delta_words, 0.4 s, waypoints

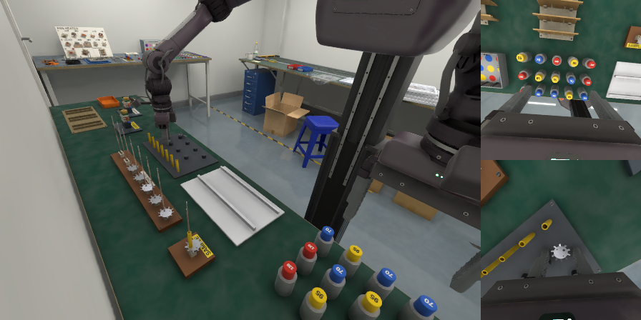R -268 418 769, 0 100 0, -16 0 99, 44. L 208 214 168, 0 100 0, -65 0 76, 110. Base. Camera 430, 3 54 84, 100 -6 0

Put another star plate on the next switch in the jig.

R right 0 tipaway 0 close 20 L left 1 B500500500
